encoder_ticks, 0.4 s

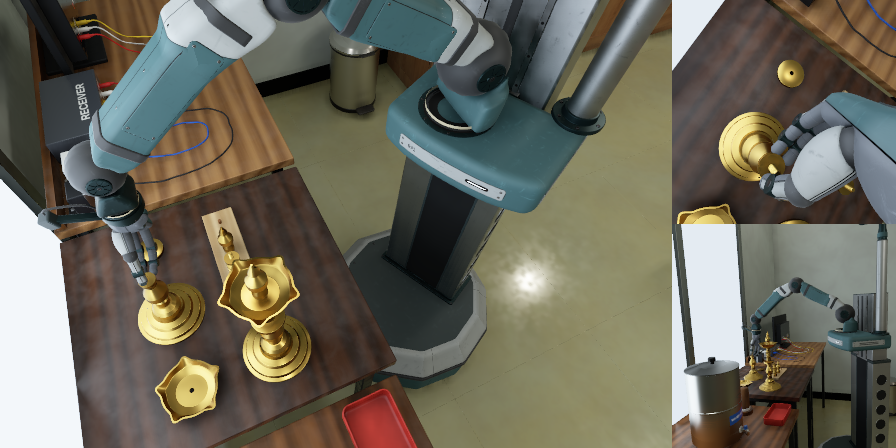R joints 29 52 80 48 99, 602 -265 163, 37 47 -80, -48 -64 -60, 22, tips 15 27 124, 21 65 125, 4 63 125. Torso joints 697. Base. Camera 670 218 855, -43 -35 -83, -64 77 1
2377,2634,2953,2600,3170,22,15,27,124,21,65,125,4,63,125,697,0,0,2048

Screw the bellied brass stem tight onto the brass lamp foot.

2339,2602,3017,2572,3812,6,16,35,123,21,60,124,4,62,124,697,0,0,2048
